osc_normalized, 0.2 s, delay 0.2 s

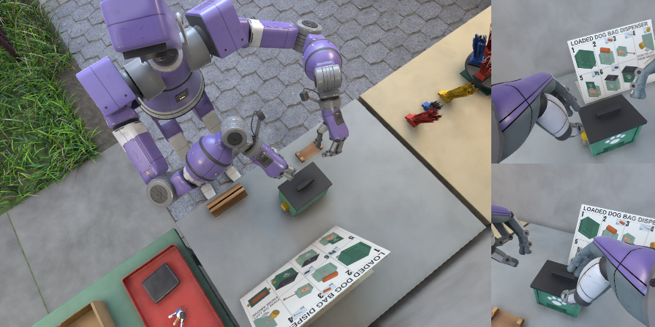R 485 119 1078, 4 44 -90, 100 -2 4, 34, tips 15 22 124, 24 72 125, 7 71 126, -10 40 66. L 512 248 1071, 6 -39 -92, -100 -1 -6, 20, tips 15 -29 124, 24 -64 125, 6 -64 125, -10 -40 66. Base. Camera 759 -144 2037, -34 16 -93, 58 81 -7

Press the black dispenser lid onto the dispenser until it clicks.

done
